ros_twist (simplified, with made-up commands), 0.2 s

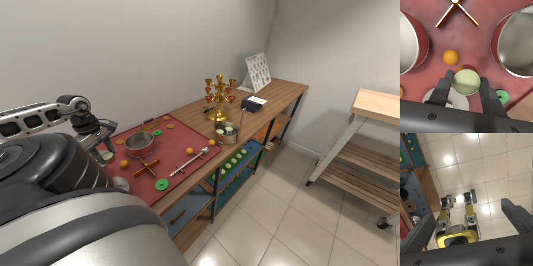R 366 -163 1255, 0 0 -100, 0 -100 0, 110. L 118 576 907, 4 -8 -100, -87 -49 0, 42. Base. Head 45 38. Camera 98 61 1312, 56 56 -61, 71 -71 0

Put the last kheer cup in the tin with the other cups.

right_twist: {linear: {x: 0.000, y: 0.000, z: 0.000}, angular: {x: 0.00, y: 0.00, z: 0.00}}
right_gripper: {position: 0.110}
left_twist: {linear: {x: -0.001, y: -0.002, z: 0.001}, angular: {x: 0.00, y: -0.02, z: 0.00}}
left_gripper: {position: 0.040}
cmd_vel: {linear: {x: 0.229, y: 0.000}, angular: {z: 0.01}}
head: {pan: 0.00, tilt: 0.00}
